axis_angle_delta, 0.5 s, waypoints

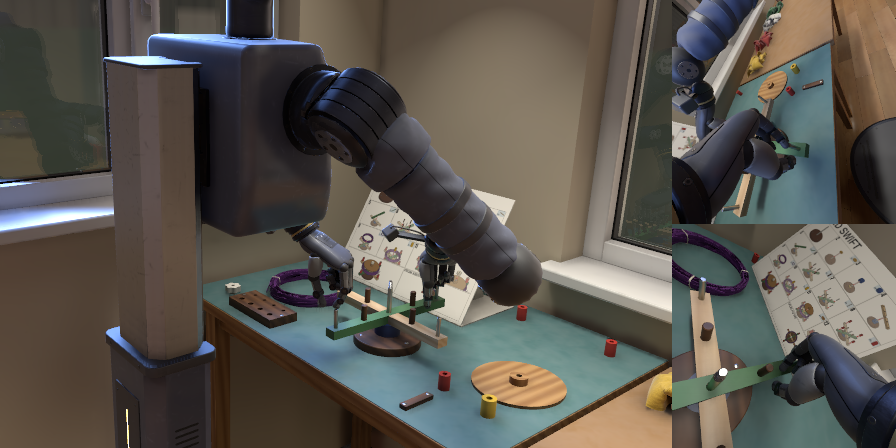R 502 14 80, 2 2 -100, 70 71 3, 8, tips 15 29 124, 15 62 125, 6 43 74, -10 40 66, -21 40 59. L 267 49 116, 3 0 -100, -52 85 -2, 5, tips 16 -31 125, 16 -59 124, 6 -43 74, -10 -40 66, -21 -39 59. Base. Camera -588 -953 658, 63 73 -28, 76 -64 4

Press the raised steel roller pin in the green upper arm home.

right position: -0.1 -0.2 -0.6; rotation: -0.63 0.77 0.13 1.7; gripper: 1.1; thumb: 0.0 0.0 0.0; index: -0.1 0.8 0.2; middle: 0.0 0.0 -0.1; little: -0.1 0.0 0.0
left position: 0.0 0.2 -0.4; rotation: 0.50 0.87 0.04 1.1; gripper: 1.0; thumb: 0.0 0.0 0.0; index: -0.2 -1.0 0.3; middle: 0.0 0.0 0.0; ring: 0.0 0.0 -0.1; little: 0.0 0.0 0.0
